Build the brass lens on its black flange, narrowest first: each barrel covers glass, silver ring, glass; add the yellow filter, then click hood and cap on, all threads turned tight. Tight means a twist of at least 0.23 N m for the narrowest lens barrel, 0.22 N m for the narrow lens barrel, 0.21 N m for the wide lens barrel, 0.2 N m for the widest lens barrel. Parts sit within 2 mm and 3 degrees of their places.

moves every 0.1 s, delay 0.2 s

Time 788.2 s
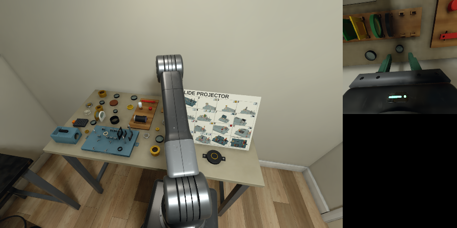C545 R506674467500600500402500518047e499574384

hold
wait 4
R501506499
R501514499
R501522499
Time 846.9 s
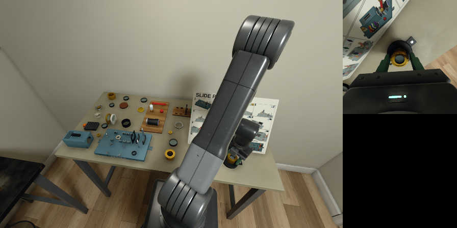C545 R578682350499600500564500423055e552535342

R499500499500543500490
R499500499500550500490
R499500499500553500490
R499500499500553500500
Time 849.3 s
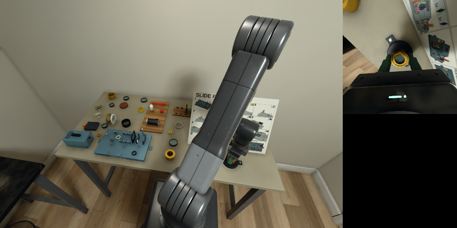C545 R578683350499600499568501573047e552535342

R500499499500553500500
R500499499500552500500
R500499499500546500500
R499499499500538500500
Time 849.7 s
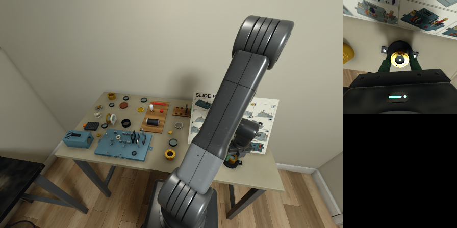C545 R578683350499600500600501501047e552535342

R499499499500522500500
hold
hold
hold
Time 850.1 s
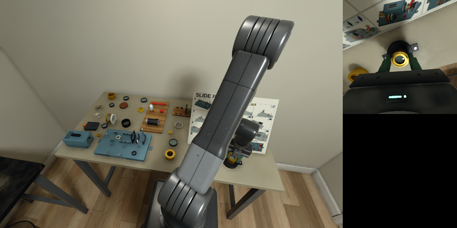C545 R578683350499600500590501457047e552535342

hold
hold
R499499498
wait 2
R499499498500500500510
R499499498500497500508
R499499498500484500500
R499499498500469500500
R499499499500457500500
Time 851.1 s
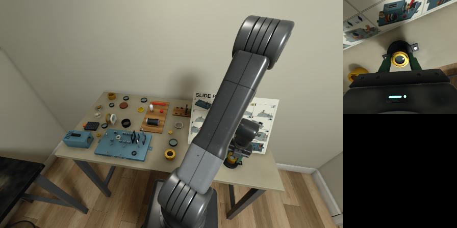C545 R578683350499600500591501458047e552535342

R499499500500450500500
R499499500501448500500
R500499500501448500500
R500499499500447499500
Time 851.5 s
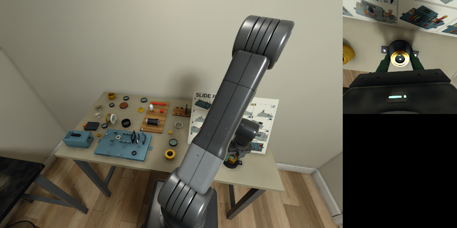C545 R578682350499600500598501518055e552535342

R499500499500447499500
R499500499500448500500
R499499499500448500500
R499499499500447500500
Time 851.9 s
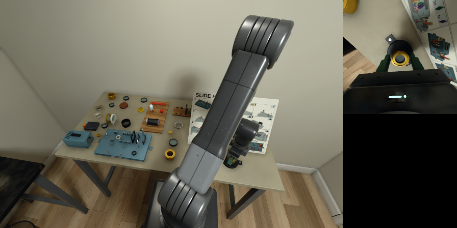C545 R578682350500600500554500584055e552535342

R499499499500447500500
R499500500500448500500
R499500500500448499500
R499499499500447499500
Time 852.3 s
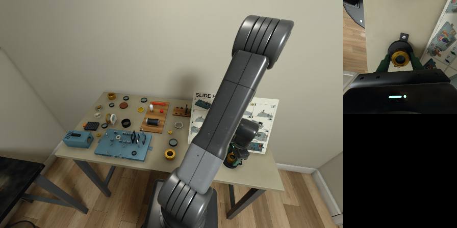C545 R578682350500600500476500597055e552535342

R499499499499447500500
R500499499499448500500
R500500499500448500500
R499500499500447500500
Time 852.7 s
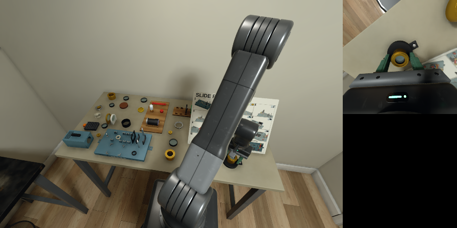C545 R578682350500600500413500550055e552535342

R499499500500447500500
R499499500500447500500
R500499499500447500500
R499499499500448500500
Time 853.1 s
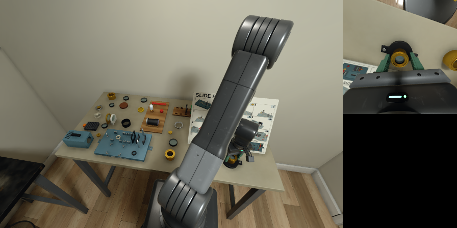C545 R578682350500600500404500471055e552535342

R499499500501448499500
R499500500501448499500
R499500499500447500500
R499499499500447500500
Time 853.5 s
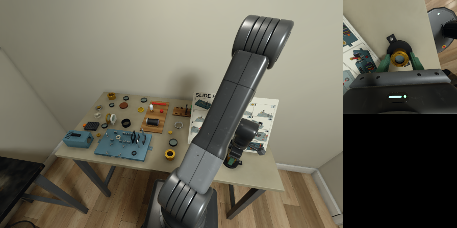C545 R578682350500600500455500411055e552535342

R499499499500449500500
R499499499500454500500
R500500500500462500460
R500500500500478499460
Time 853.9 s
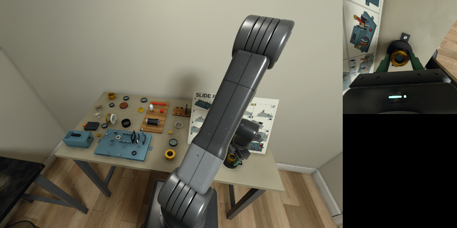C545 R578682350500600501533501406055e552535342

R499499499500496499460
R499499499500515500500
R499499499500531500460
R500499499500543500490
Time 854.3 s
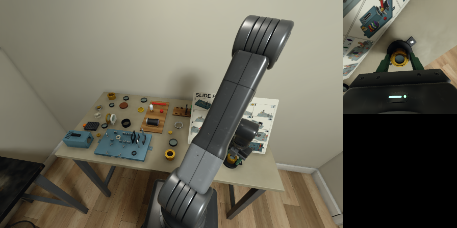C545 R578682350500600500563500423049e552535342

R500499499501550500490
R500499499501553500490
R500499499500553500500
R500499499500553500500
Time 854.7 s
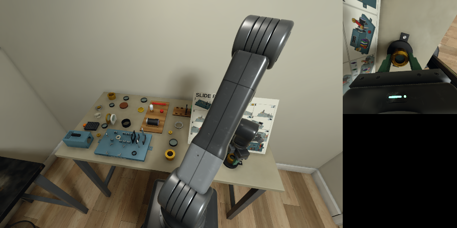C545 R578682350500600500508500400047e552535342

R500499498501553500500
R500499498501553500500
R500499498500554500500
R500499498500553500500
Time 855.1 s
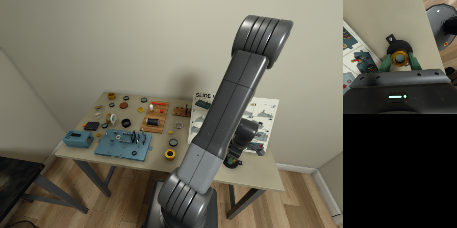C545 R578682350500600500433500426047e552535342

R499499498500553500500
R499499498500553500500
R499499498500553500500
R499499498500553500500
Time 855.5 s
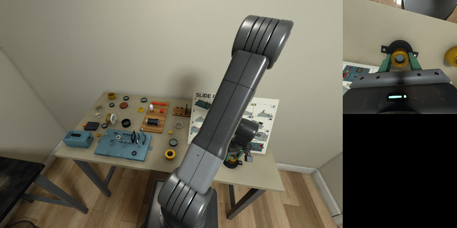C545 R578683350500600500400500498047e552535342

R499499498500553500500
R499499498500553500500
R499499498500553500500
R499499498500553500500
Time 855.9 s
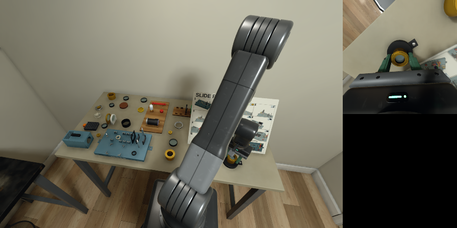C545 R578683350500600500430500571047e552535342

R498499498500553500500
R498499498500553500500
R498499498500553500500
R498499498500553500500
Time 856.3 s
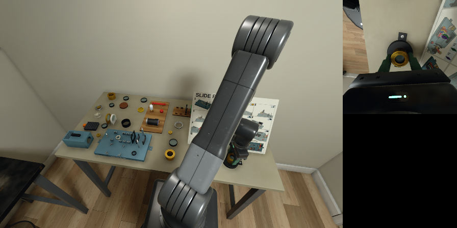C545 R578683350500600499503501600047e552535342

R498499499500554500500
R499499499501554500500
R499499499501553500500
R499499499500553500500
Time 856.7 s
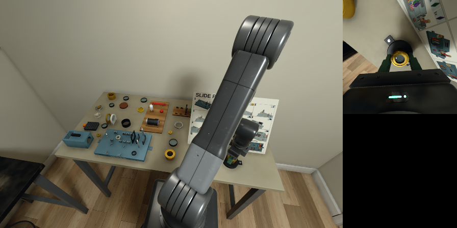C545 R578683350500600499575501566047e552535342

R499499499500552500500
R499499499500546500500
R499499499500537500500
R499499499500521500500
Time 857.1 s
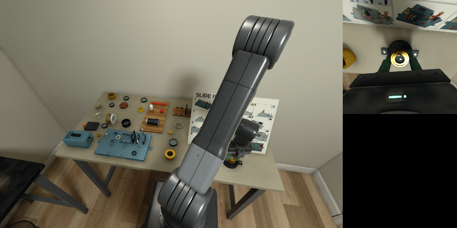C545 R578683350499600500600501491047e552535342

R499499499500507500500
hold
hold
R499499499500500500510
